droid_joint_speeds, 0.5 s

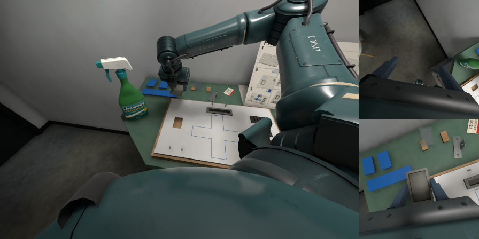R joints 115 45 -120 109 -104 83 -70, 502 -279 96, 31 -35 -88, -75 -66 1, 55. L joints 140 68 -99 119 -80 99 -122, 396 302 309, 46 7 -88, 14 -99 -1, 105. Torso joints 305. Base. Head -31 49. Camera 96 -40 417, 56 -34 -76, -52 -86 0

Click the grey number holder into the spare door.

[0.02, -0.05, 0.01, 0.75, -0.10, 0.10, 0.55, 0.62, 0.00, 0.00, 0.00, 0.00, 0.00, 0.00, 0.00, 0.05, 0.001, 0.000, 0.000, 0.000, 0.00, 0.00]
